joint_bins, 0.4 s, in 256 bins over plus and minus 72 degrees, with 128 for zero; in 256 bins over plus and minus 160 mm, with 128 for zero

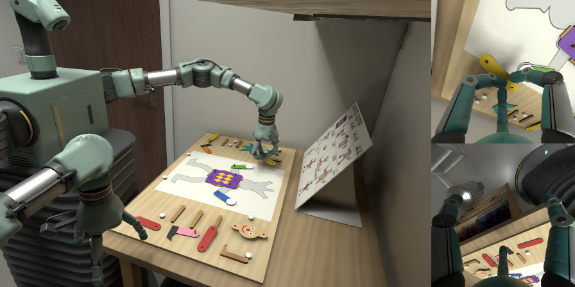R joints 86 60 -82 140 -127 116 111, 331 -248 70, 0 0 -100, -37 93 0, 142, tips 0 -82 147, 71 41 147, -71 41 147. L joints 101 33 -116 61 132 -92 108, 629 322 55, 2 6 -100, -57 -82 -7, 14, tips 0 21 133, 1 -1 130, -19 -13 132. Torso joints 322. Base. Camera 639 -608 547, -19 88 -44, 97 23 4

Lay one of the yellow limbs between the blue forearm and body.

128 128 128 128 128 128 128 255 128 128 128 128 128 128 128 128 128 129 131 136 161 118 132 110 0 128 128 128 128 128 128 128 129 128 128 128 128 128
